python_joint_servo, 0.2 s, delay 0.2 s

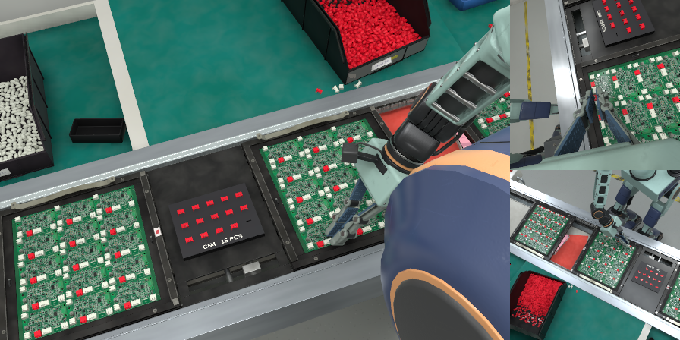R joints -5 31 5 123 45 40 44, 382 196 58, -15 47 -87, 95 30 -1, 8. Torso joints 276. Base. Camera -141 300 898, 62 4 -78, -1 -100 -6
arm.servo_j([-0.087, 0.543, 0.083, 2.143, 0.780, 0.704, 0.762])
arm.gripper.move(0.008)
torso.move(0.276)
base.move(0.000, 0.000, 0.000)

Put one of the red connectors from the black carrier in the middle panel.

arm.servo_j([-0.164, 0.515, 0.059, 2.160, 0.735, 0.642, 0.848])
arm.gripper.move(0.005)
